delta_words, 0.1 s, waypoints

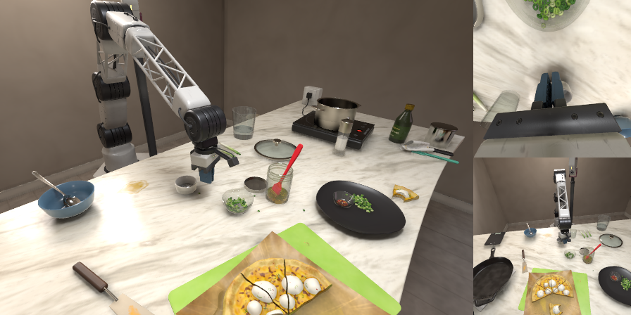R -83 434 636, 0 100 0, -38 0 -93, 5. Camera 508, 1 49 87, 100 -3 0

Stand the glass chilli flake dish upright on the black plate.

R left 10 down 27 away 3 tipaway 0 open 9
